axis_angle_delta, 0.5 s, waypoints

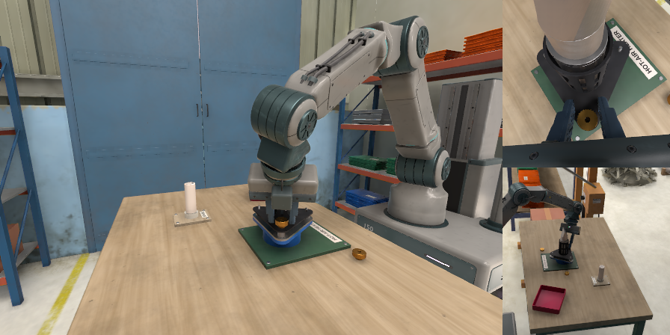R 567 46 82, -27 -43 -86, -85 53 0, 29. Camera 797 419 270, -40 -90 -20, -91 40 0

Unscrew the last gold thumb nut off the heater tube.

position: 1.8 1.6 -0.1; rotation: -0.83 0.16 0.53 0.2
